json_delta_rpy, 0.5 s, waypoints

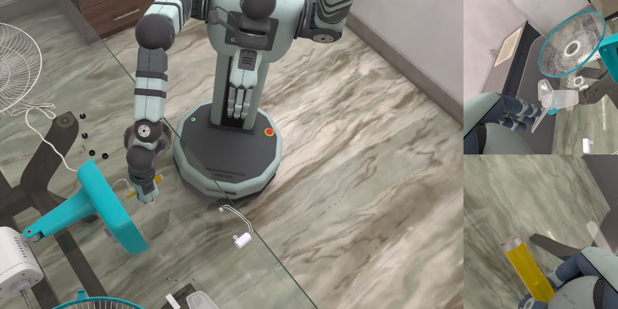R 573 -235 52, -32 -47 -82, 59 58 -56, 0, tips 15 33 103, 15 40 103, 5 39 51, -9 36 47. L 484 -17 423, 0 0 -100, -100 0 0, 81, tips 13 10 103, 18 -89 104, 3 -89 105, -11 -90 102. Camera 1059 -27 1133, -51 3 -86, -13 99 11

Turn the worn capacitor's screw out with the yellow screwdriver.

{"right": {"position": {"x": -1.5, "y": -6.7, "z": 2.8}, "rotation": {"roll": -16.1, "pitch": 16.6, "yaw": -0.2}, "thumb": {"thumb_x": 2.9, "thumb_y": 26.5, "thumb_z": -14.3}, "index": {"index_x": 5.1, "index_y": -21.2, "index_z": -13.2}, "middle": {"middle_x": 0.0, "middle_y": -0.9, "middle_z": 1.9}, "ring": {"ring_x": 0.0, "ring_y": 0.0, "ring_z": 0.2}}, "left": {"position": {"x": 0.5, "y": -0.5, "z": -0.2}}}
